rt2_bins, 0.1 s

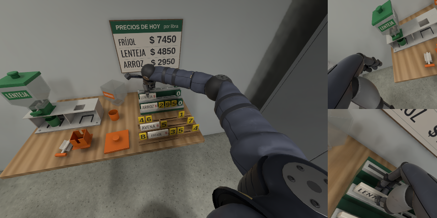R 728 -283 915, 3 1 -100, 92 -39 2, 3, tips 14 36 124, 24 54 126, 6 55 125, -10 43 56, -22 42 51. L 498 354 1146, 0 0 -100, -100 0 0, 96, tips 15 12 123, 21 -106 124, 4 -106 125, -13 -107 122, -28 -104 102. Base. Head -31 41. Camera 123 -43 1345, 65 -39 -65, -51 -86 0

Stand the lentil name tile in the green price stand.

0 128 128 128 128 128 128 242 127 127 128 128 130 128 128 130 128 128 128 128 128 128 128 128 128 128 128 128 128 0 128 128 128 128 128 128 128 128 128 128 128 128 128 128 128 128 128 128 128 128
